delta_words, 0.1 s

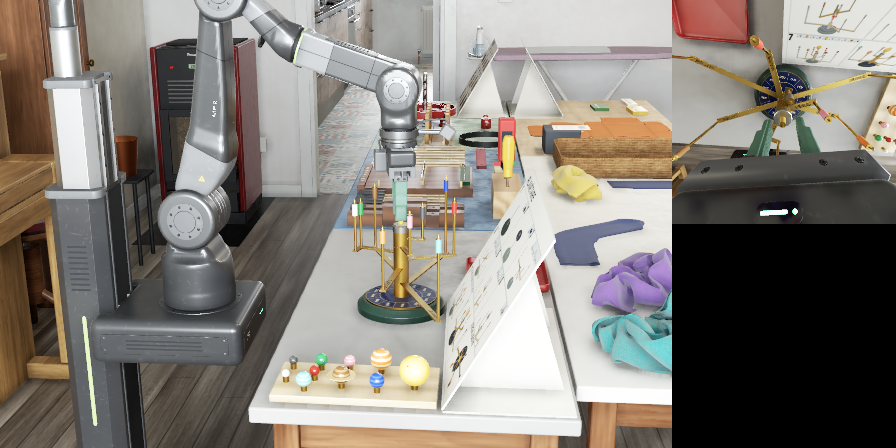R 104 465 1660, 0 100 0, 3 0 -100, 34. Camera 1435, -1 28 96, 100 2 0

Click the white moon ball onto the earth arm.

R left 12 up 37 near 21
